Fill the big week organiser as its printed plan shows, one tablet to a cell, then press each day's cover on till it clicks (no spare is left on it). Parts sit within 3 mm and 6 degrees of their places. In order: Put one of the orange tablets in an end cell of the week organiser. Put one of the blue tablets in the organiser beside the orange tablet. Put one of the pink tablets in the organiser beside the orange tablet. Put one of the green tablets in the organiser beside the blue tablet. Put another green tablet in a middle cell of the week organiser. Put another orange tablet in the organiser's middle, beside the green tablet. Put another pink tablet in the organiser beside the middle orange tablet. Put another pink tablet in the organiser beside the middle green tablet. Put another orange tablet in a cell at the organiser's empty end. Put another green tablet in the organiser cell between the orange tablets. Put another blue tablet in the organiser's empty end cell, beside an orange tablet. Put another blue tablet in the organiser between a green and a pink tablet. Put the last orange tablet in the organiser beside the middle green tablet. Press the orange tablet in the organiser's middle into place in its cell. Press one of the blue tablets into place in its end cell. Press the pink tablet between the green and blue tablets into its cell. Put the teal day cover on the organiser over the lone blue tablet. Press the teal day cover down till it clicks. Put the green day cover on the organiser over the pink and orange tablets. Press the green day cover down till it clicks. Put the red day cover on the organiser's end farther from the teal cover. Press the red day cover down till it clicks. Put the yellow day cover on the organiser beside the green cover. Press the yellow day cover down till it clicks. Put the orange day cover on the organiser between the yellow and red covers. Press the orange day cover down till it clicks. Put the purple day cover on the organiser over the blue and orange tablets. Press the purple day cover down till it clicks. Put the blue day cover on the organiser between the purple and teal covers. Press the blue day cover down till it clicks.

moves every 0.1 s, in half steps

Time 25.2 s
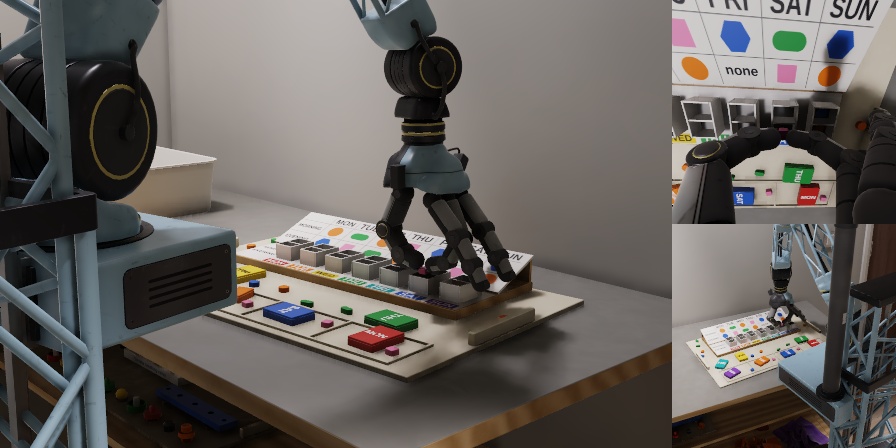C513 R531589567503600497573496432006t500484658i530613666m500513660r470612667e467426541

hold
hold
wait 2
R501506498
R501512498t500501499m500498499
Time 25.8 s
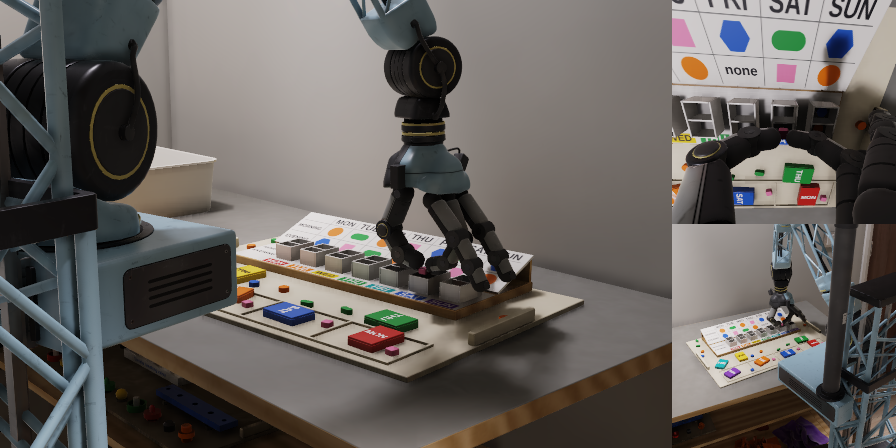C513 R531589567503600497573496432006t500484658i530613666m500513660r470612667e467426541

Rm500499500
Rt500499500m500501500
hold
Rt500498500m500502500
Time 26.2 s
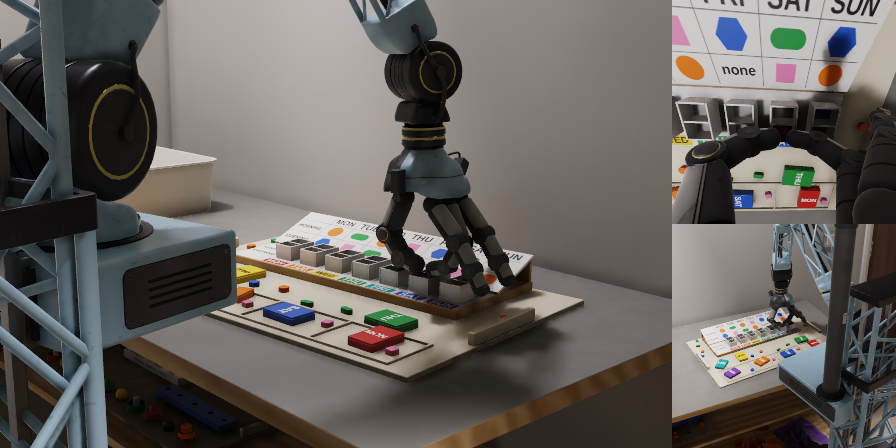C513 R531591567503600497573496432007t500483658i530613666m500513660r470612667e468426541

Rt500498500i500505496m500503500r500506496
Rt500498500i500507495m500503500r500507495
hold
Ri500505496r500504496
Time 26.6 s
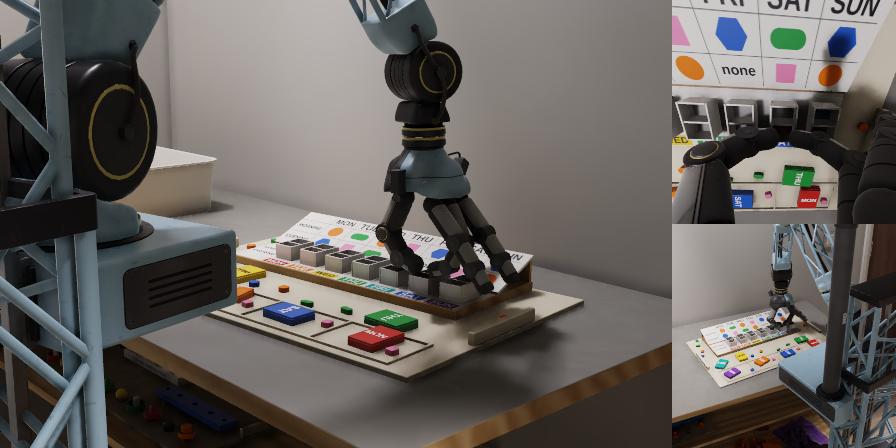C513 R531591567503600497573496432012t500481658i530620661m500516660r470619662e468426541

Ri500502498
Ri500502498r500503497
Ri500504497r500503497
Rr500503498
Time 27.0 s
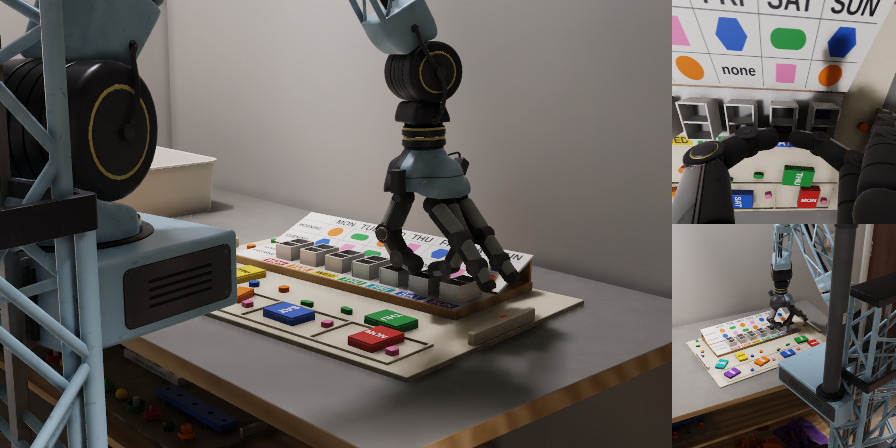C513 R531591567503600497573496432012t500481657i530621661m500517660r470622659e468426541

hold
R493494500t500496500m500503500r500501499
R482484497498498499500
R459480495496494499500m500503500
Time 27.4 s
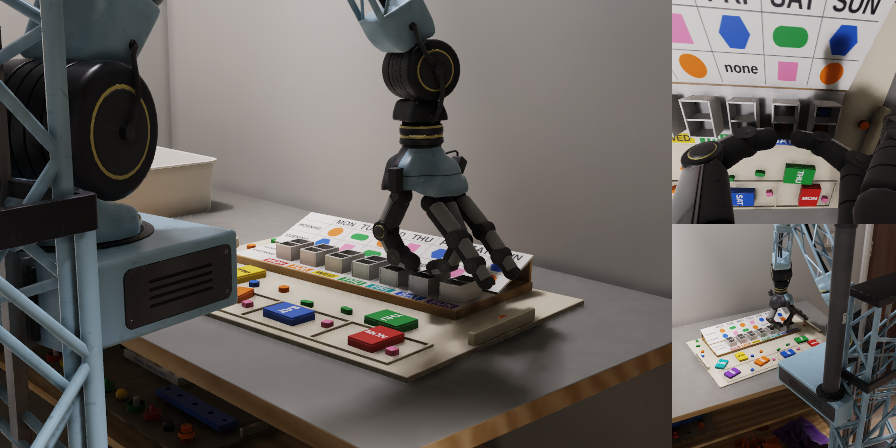C513 R530590567503600497573496432015t500480658i530624657m500518660r470624658e466425541

R433488490494490501500
R405504487493486500500
R388516484491482498500
R383522483488480499500
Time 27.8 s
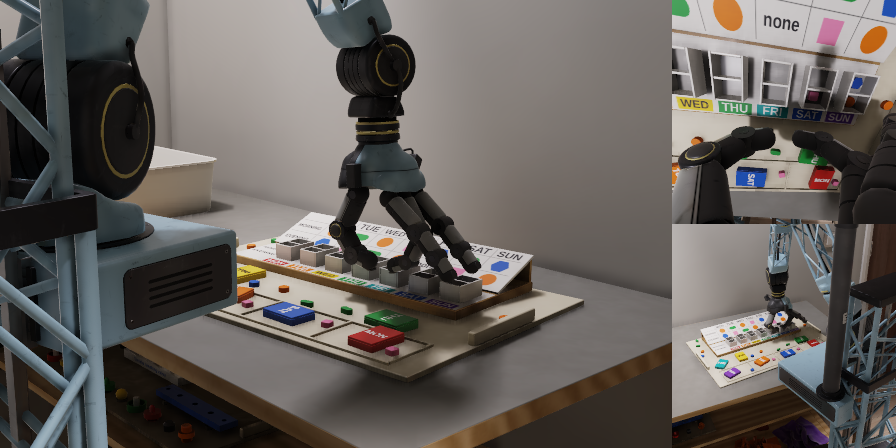C513 R516589564504600494578493438019t500477658i530624657m500520660r470624657e456422539

R390524483490482500500
R408522486492486501500
R428518489494490501500
R453514493496492499500
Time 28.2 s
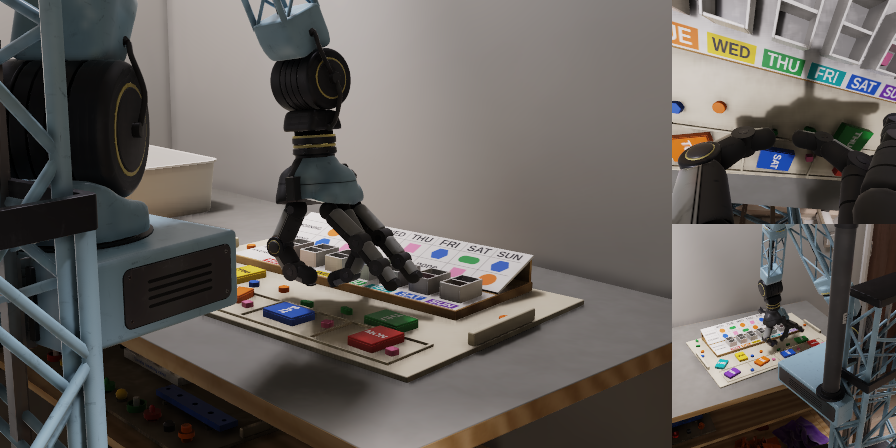C513 R494593561506599488585489448020t500477658i530624657m500520660r470624657e446421541

R474510495
R487506498
R496502499499500502500
hold
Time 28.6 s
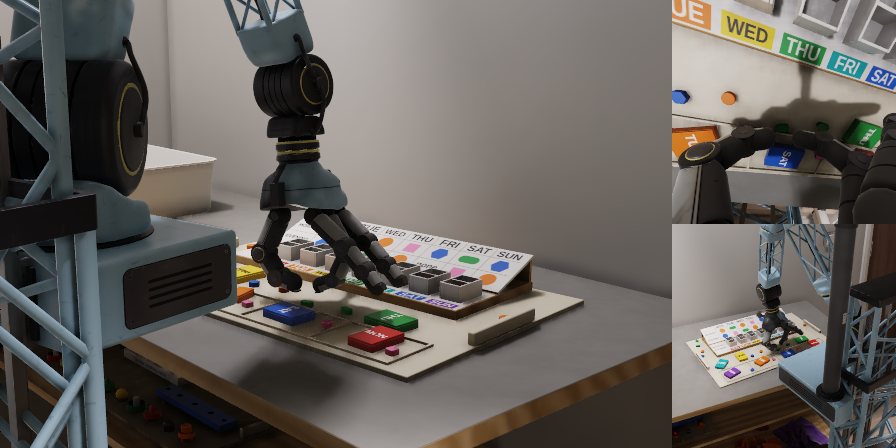C513 R490595560506599487586488450020t500477658i530624657m500520660r470624657e444422542

hold
hold
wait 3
R500512497
R500522497
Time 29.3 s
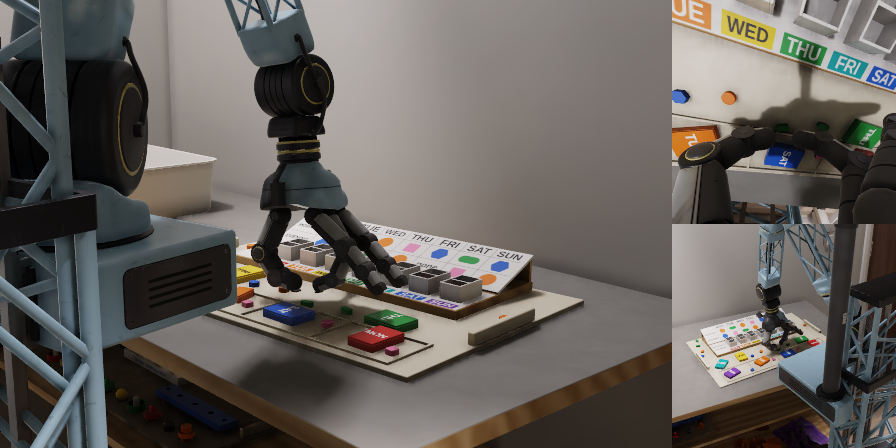C513 R490595560506599486586488450020t500477658i530624657m500520660r470624657e444422543

R500524497
R500514500
R500506500
hold
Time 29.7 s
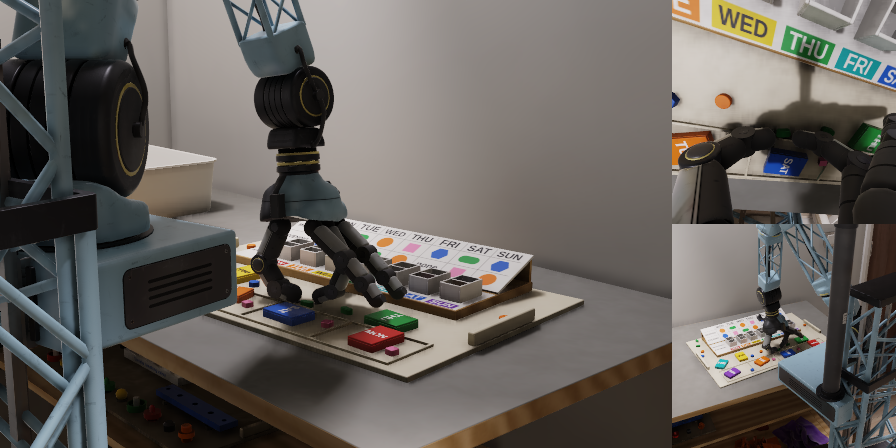C513 R490599560506599486586488450019t500478657i530624657m500520660r470624657e446424546

Rt500500501
Rt500503501m500498500
Rt500506501m500495500
Rt500505500m500495500
Rt500504500m500495500
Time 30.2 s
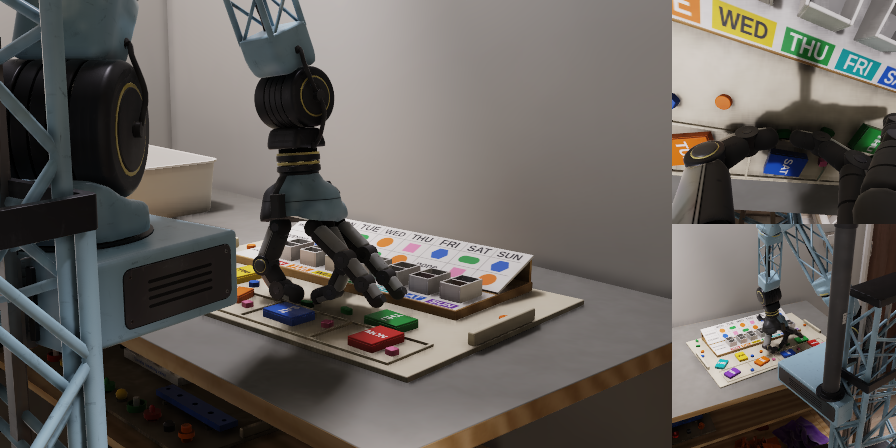C513 R490599560506599486586488450013t500481658i530624657m500517661r470624657e446424546

Rt500499500m500498499
Rt500500499i500495504m500496498r500496504
Ri500493506m500496497r500495505
Rt500502499i500492506m500496498r500493506
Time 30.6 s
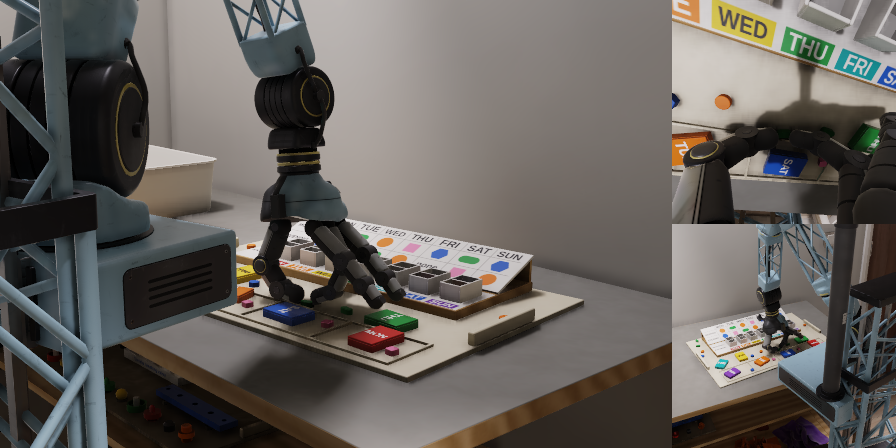C513 R490599560506599486586488450013t500481658i530621660m500517660r470622659e446424546

Ri500493506r500494505
Ri500493505
Rr500496503
hold
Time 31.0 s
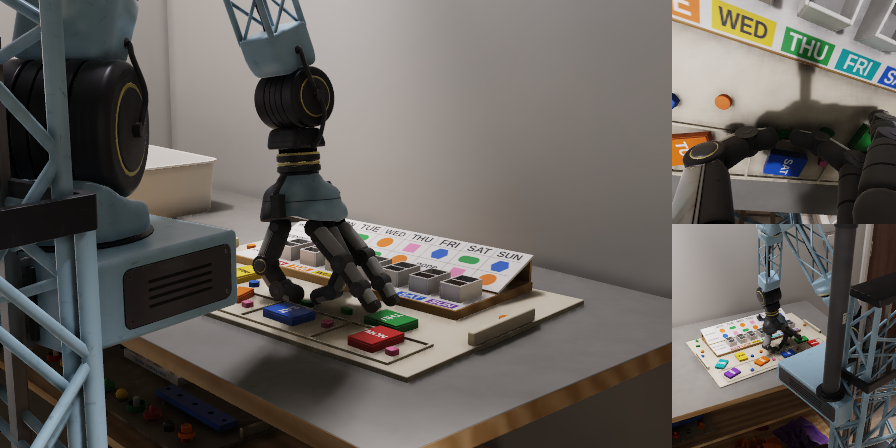C513 R490599560506599486586488450012t500481658i530612667m500517660r470616664e446424546

R503492500
R509480502
R525466506502504501500i500499500r500498501
R549458511502508501500
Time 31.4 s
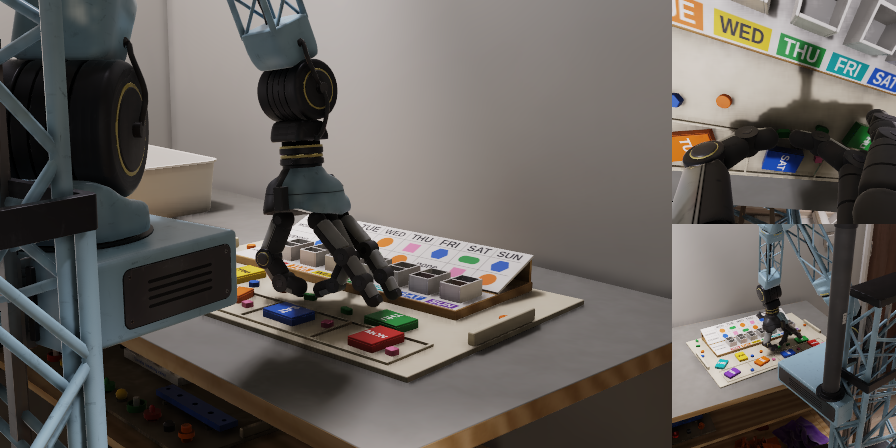C513 R492595561506599487586488450012t500481658i530611668m500517660r470613666e446422543

R577458517500510503500
R596464524502512504500r500498501
R610472530502516504500
R614480528502518504500
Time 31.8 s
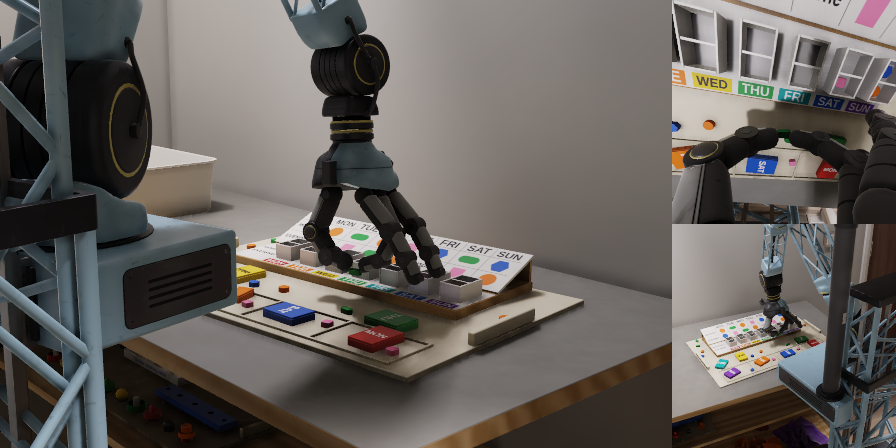C513 R506589564503599488582491444012t500481658i530610668m500517660r470611667e453422541

R610488527503516502500
R601494525503514502500
R584500521503512502500
R565508516502510501500
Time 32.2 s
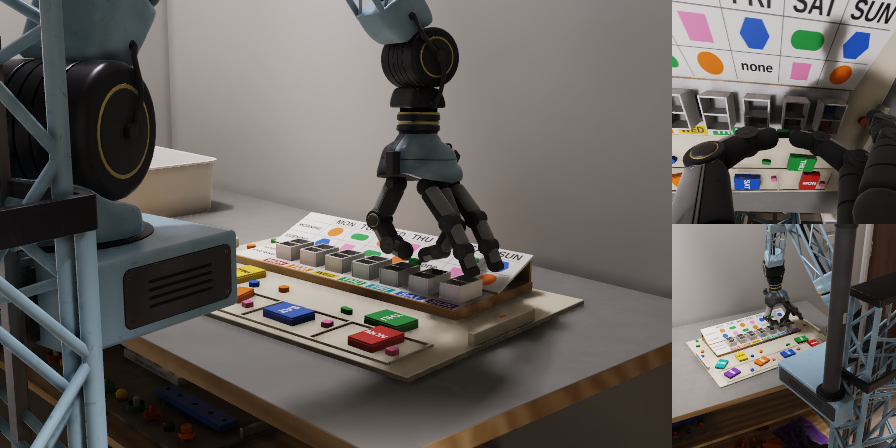C513 R530586570498599489575494434012t500481658i530610667m500517660r470610668e464428546

R540512510503506500500
R519512504
R506508502
hold
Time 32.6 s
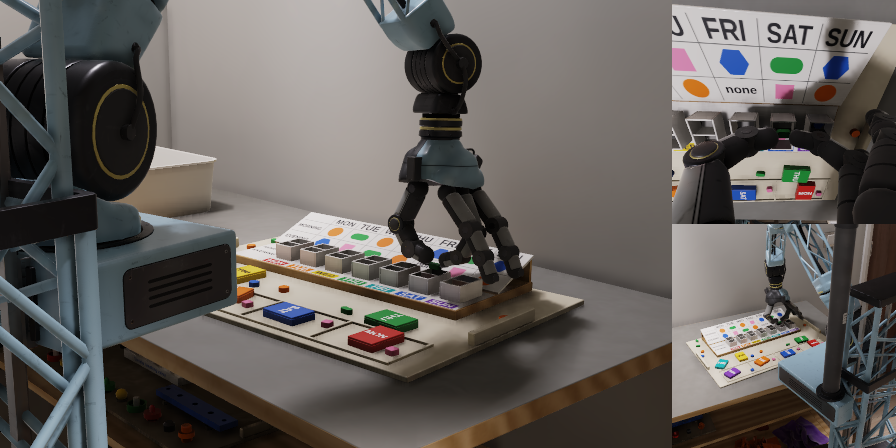C513 R535589571498599490573495432012t500481658i530610667m500517660r470610668e469431548

hold
R500500500
hold
hold
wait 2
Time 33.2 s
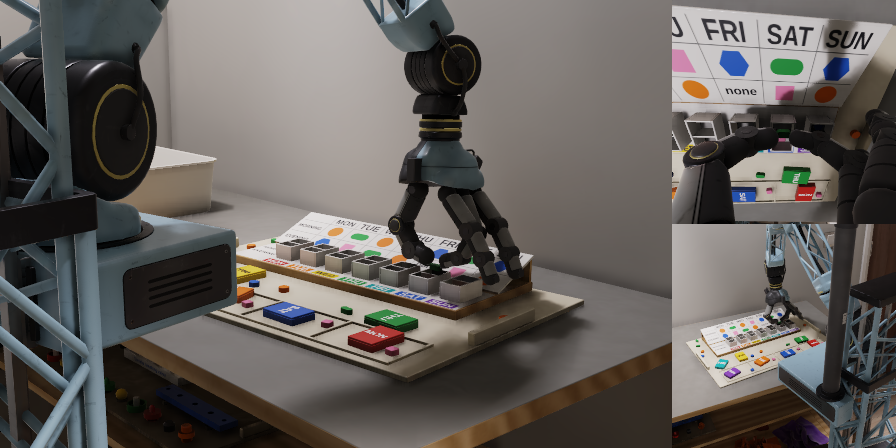C513 R535589572498600490573495432012t500481658i530610667m500517660r470610668e469431548

R500506500500496500500
R500512500500494500500t500501499
R500512500t500501500m500499500
Rt500499500m500501500
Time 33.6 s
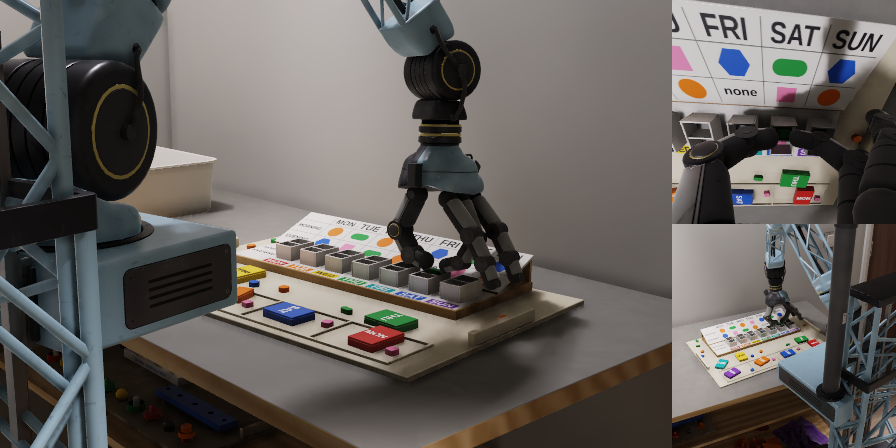C513 R535591572498600490575495434012t500481658i530610667m500517661r470610668e469432549

R500500500
Rt500498500
Rm500502500
Rt500496501m500503500
Rt500496501
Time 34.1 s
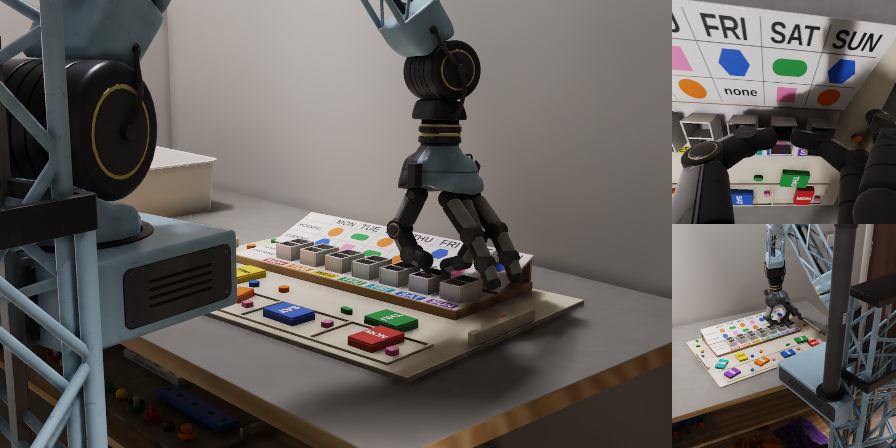C513 R535591572498600490575495434016t500479657i530610667m500519661r470610668e469432549

Rt500496501
hold
Rt500497501
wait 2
R491490496500498500500
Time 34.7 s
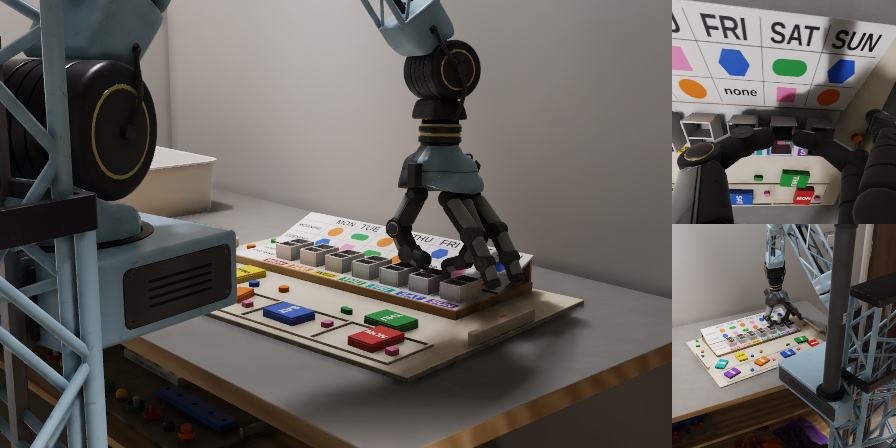C513 R535591572498600490575495434021t500476658i530610667m500520661r470610668e469432549

R481480488
R458480473501498496500t500501500i500504497r500504497
R435490459500498493500i500509494r500509494
R414504448502498491500t500502500i500511493r500510492
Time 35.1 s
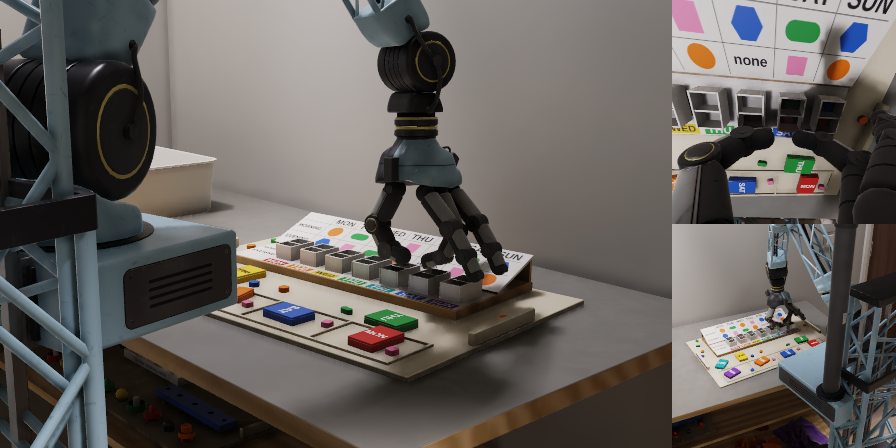C513 R526588566502600491576493435021t500476658i530616663m500520661r470616664e463426544

R406514442502498491500i500509493r500509493
R409522445502498491500t500501500i500505496r500506495
R417522451500498493500i500502498r500504497
R436522462499498494500
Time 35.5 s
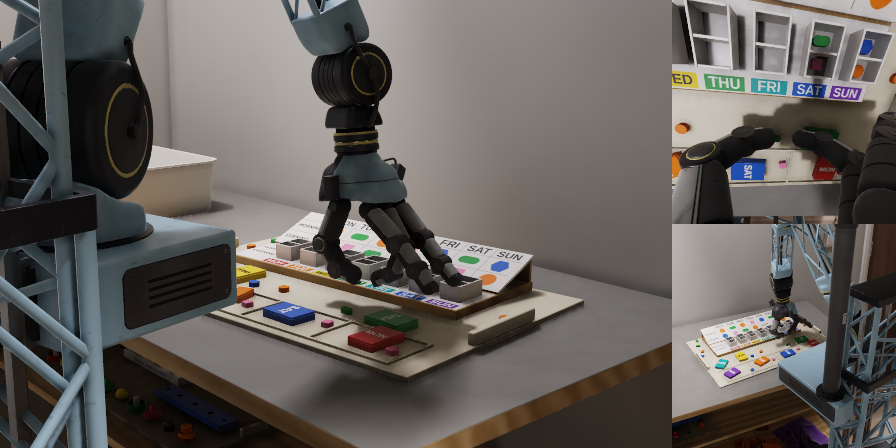C513 R508592555508599492576489436020t500477658i530621660m500520661r470624657e454421538

R454520471i500505496r500501499
R475518484
R488512493500500500500i500502498
R497506498
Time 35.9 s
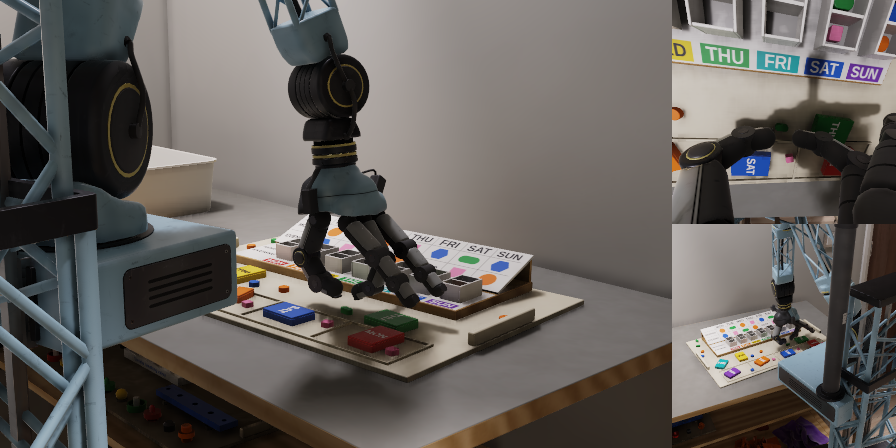C513 R503595552509599492576488436020t500477658i530624657m500520661r470624657e452421538

hold
hold
hold
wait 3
R500512500
